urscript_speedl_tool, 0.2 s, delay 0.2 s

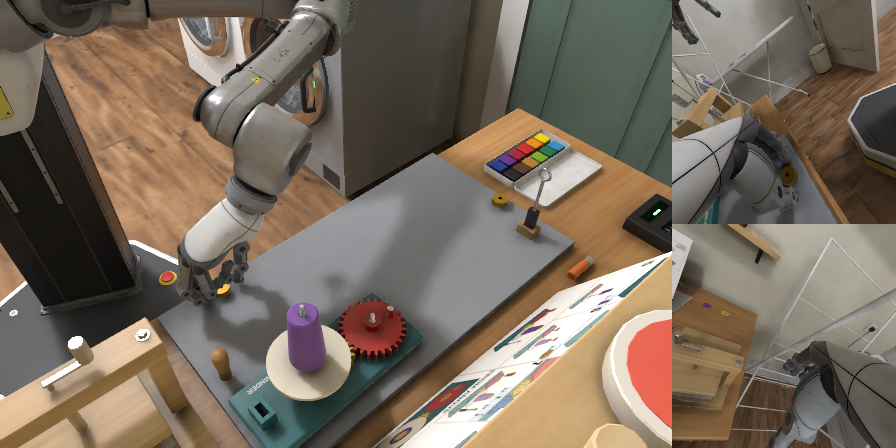R -492 361 276, 0 100 0, 27 0 -96, 104, tips 9 -10 133, 25 112 135, 7 113 135, -11 113 131. L -184 618 501, 0 100 1, 81 -1 58, 33, tips 14 -26 134, 25 -75 136, 7 -76 135, -11 -44 72. Camera 651, -2 71 70, 100 3 0

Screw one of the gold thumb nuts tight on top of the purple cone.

speedl(in_tool([0.000, 0.000, 0.000, 0.00, 0.00, 0.00]), a=5) # right
rq_move(0) # right
set_thumb([0.000, 0.000, 0.000]) # right
set_index([0.000, 0.000, 0.000]) # right
set_middle([0.000, 0.000, 0.000]) # right
set_ring([0.000, 0.000, 0.000]) # right
speedl(in_tool([0.002, -0.001, 0.002, 0.00, 0.00, 0.00]), a=5) # left
rq_move(206) # left
set_thumb([0.002, -0.012, 0.000]) # left
set_index([0.000, 0.016, 0.000]) # left
set_middle([0.000, 0.014, 0.000]) # left
set_ring([0.000, 0.000, 0.000]) # left
